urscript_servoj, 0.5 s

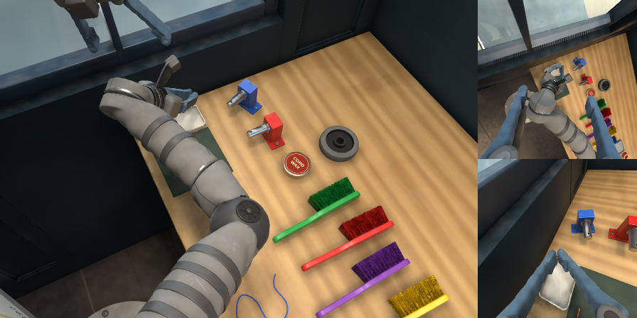R joints 70 3 -83 84 55 -103 -67, 660 85 81, 73 -1 -68, -2 -100 0, 2. L joints 153 18 -138 100 155 -68 -82, 539 100 358, 30 -7 -95, 46 -86 21, 124. Camera 189 -341 851, 43 25 -86, 54 -84 2
servoj([1.2183, 0.0610, -1.4468, 1.4722, 0.9632, -1.7937, -1.1760]) # right
rq_move(252) # right
servoj([2.6647, 0.3224, -2.4128, 1.7468, 2.6997, -1.1788, -1.4276]) # left
rq_move(0) # left

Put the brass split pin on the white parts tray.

servoj([1.2071, 0.0492, -1.4560, 1.4614, 0.9493, -1.7898, -1.1645]) # right
rq_move(255) # right
servoj([2.6647, 0.3234, -2.4127, 1.7475, 2.6991, -1.1778, -1.4280]) # left
